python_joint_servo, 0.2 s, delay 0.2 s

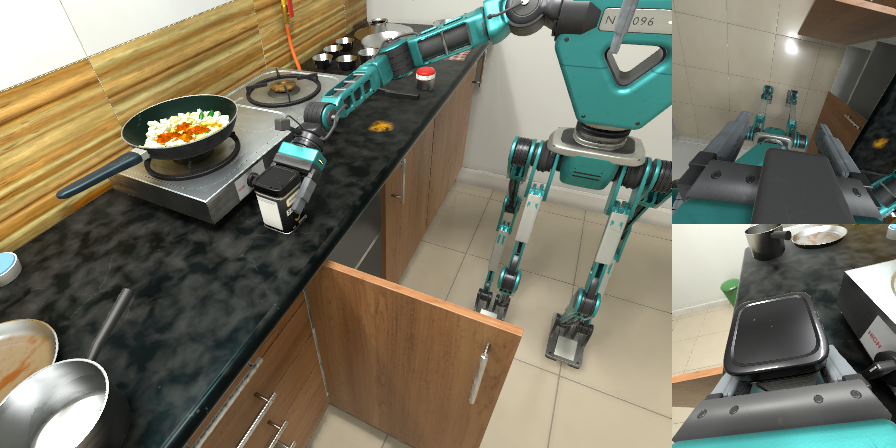R joints 30 66 -30 70 -102 28 -10, 595 -562 881, 85 -4 -53, -4 -100 0, 78. L joints 129 14 -90 92 128 -98 80, 347 0 1158, 0 0 -100, 0 -100 0, 94. Torso joints 157. Camera 1095 -97 1383, -63 -42 -65, -49 87 -9
right.servo_j([0.525, 1.158, -0.521, 1.227, -1.776, 0.483, -0.170])
right.gripper.move(0.078)
left.servo_j([2.251, 0.253, -1.569, 1.606, 2.240, -1.709, 1.402])
left.gripper.move(0.094)
torso.move(0.157)

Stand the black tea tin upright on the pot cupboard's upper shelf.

right.servo_j([0.512, 1.206, -0.507, 1.288, -1.746, 0.505, -0.164])
right.gripper.move(0.068)
left.servo_j([2.252, 0.255, -1.568, 1.609, 2.241, -1.708, 1.403])
